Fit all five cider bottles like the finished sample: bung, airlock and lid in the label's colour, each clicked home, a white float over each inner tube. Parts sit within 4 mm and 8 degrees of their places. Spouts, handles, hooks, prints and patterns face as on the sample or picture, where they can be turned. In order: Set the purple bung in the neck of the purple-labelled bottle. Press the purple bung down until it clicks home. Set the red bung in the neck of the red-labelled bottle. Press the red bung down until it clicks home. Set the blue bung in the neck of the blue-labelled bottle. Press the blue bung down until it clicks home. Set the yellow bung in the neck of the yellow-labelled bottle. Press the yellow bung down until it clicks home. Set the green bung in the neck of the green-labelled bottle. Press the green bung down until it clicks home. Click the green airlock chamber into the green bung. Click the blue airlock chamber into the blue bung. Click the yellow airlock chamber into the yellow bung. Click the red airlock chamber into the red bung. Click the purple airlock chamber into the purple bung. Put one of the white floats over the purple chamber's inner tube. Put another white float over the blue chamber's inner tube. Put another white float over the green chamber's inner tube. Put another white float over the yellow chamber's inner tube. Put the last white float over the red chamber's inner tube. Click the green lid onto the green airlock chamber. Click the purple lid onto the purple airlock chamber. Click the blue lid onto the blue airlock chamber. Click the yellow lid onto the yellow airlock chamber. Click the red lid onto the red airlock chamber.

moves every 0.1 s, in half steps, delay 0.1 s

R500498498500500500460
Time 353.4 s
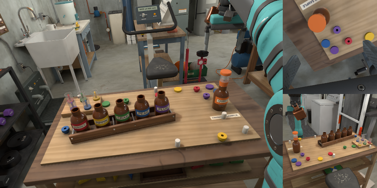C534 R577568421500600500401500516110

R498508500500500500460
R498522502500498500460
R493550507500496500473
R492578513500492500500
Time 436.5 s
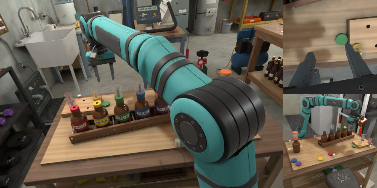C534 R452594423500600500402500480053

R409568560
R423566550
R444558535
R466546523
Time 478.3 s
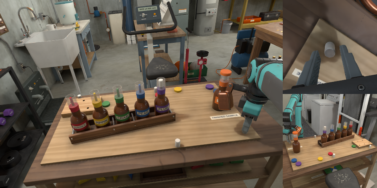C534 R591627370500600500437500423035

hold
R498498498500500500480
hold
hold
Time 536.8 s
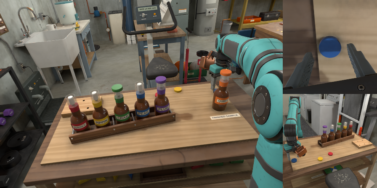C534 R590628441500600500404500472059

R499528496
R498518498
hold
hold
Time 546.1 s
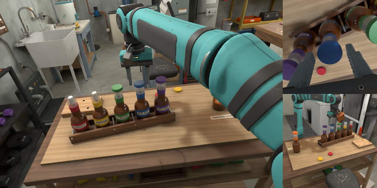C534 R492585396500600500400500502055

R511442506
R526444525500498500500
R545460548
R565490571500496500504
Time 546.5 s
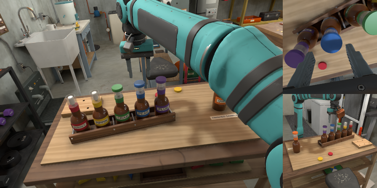C534 R494577398500600501400500501055

R579522588500496500500
R586546595500494500500
R588564597
R586572595500494500500
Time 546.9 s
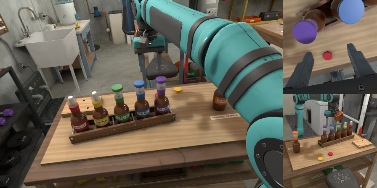C534 R506581412500600500400500499059

R586578593500494500500
R585580591500494500500
R585582591502494500500
R583584588502494498500
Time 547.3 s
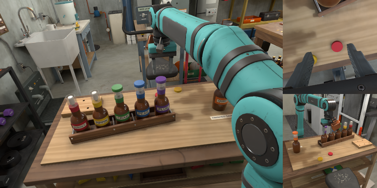C534 R519593427500600499400500496059

R581588588502494498500
R577592585
R574596581500496500500
R565596571500496500500
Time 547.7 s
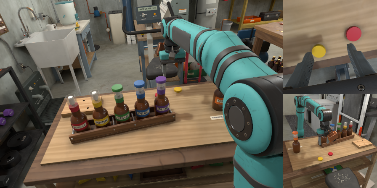C534 R531608441500600500400500493059

R554590557500496500500
R538578541
R523560522
R511540510502498500500
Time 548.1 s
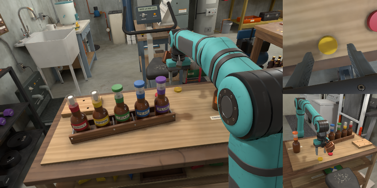C534 R540622451500600499400500491059

R506520501
hold
R502500498
hold
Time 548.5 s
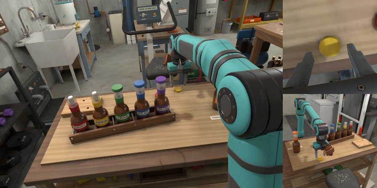C534 R540626452500600500401500490059

hold
R500510498
R500522498
R500532498
R502536498
R502528498
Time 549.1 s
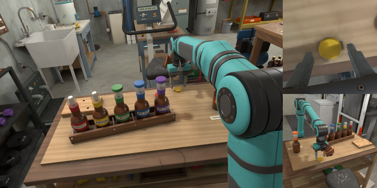C534 R540629452500600500401500490059

R502520498
hold
hold
hold
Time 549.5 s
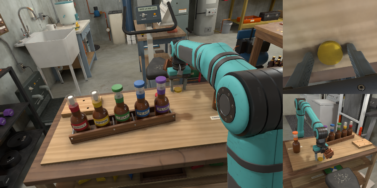C534 R541633452500600500401500490059

R500498498500500500460
R500498498500500500460
R500498498500500500460
R500498498500500500490
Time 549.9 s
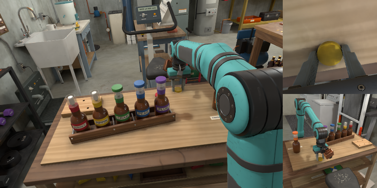C534 R540633452500600500401500490041

R500496498500500500490
R500486498500500500490
R500472498
R499452496
R493434493500498500500
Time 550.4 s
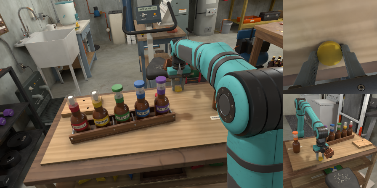C534 R540632452500600500400500490041

R481410483500496500500
R464394470500494500500
R442386456500492500500
R424390443500490500500
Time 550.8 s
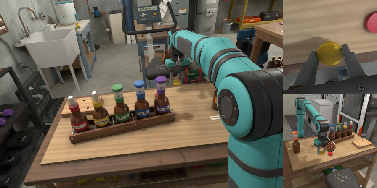C534 R537618449500600500401500488041

R411402435500490500500
R404414428500488500500
R399422423500488500500
R393430420500488500500
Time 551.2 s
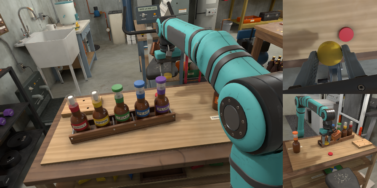C534 R523603439501600500402501482041

R392436418500488502500
R390442417500488502500
R390444415500488502500
R388446415500488502500
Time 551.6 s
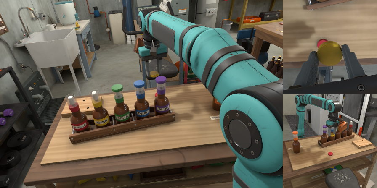C534 R503592425501600500403501475041

R388446417500488502500
R388446417500488502500
R390446417500488500500
R390446415500488500500
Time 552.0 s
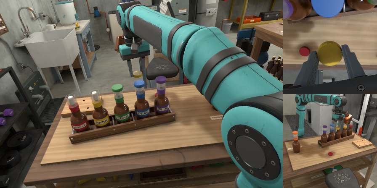C534 R485584412500600501405501468041

R388446415500490500500
R388448415500490502500
R388454415498490502500
R390460417498490502500
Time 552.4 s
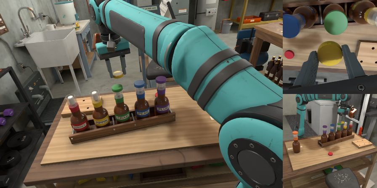C534 R470577401501600501407501463041

R399472423
R412484433500494502500
R437500451
R461512467
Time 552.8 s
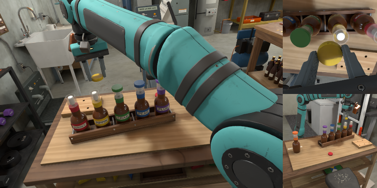C534 R453573389500600500409501459041

hold
R493508491
R499500496
hold
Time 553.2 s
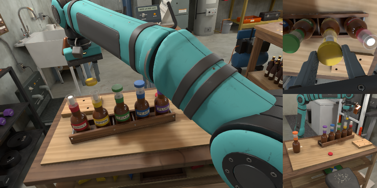C534 R450575386500600500409500459041

hold
R502510498
R502522498
R502540498
R503548496
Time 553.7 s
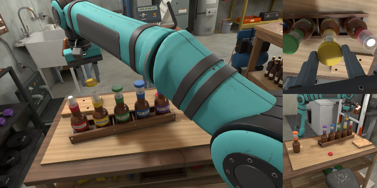C534 R450576387500600500409500459041

R503542496500506500500
R503528496500516500500
R502514498500530500500
R500508498500542500500
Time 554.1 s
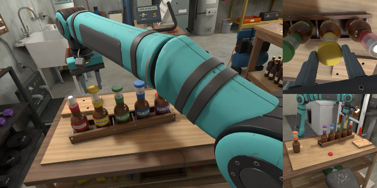C534 R450583386500600500408500461041

R500504498500548500500
R500502498500552500500
R503502496500552500500
R503502496500550500500
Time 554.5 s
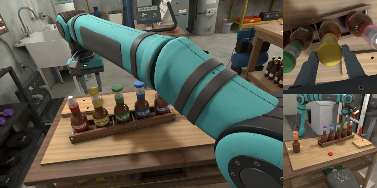C534 R450585386500600500401500485041

R503502496500536500500
hold
hold
hold
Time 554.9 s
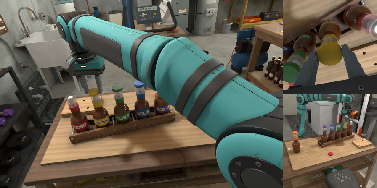C534 R450586386500600500400500507041

hold
R502510498
R500520498
R500528498
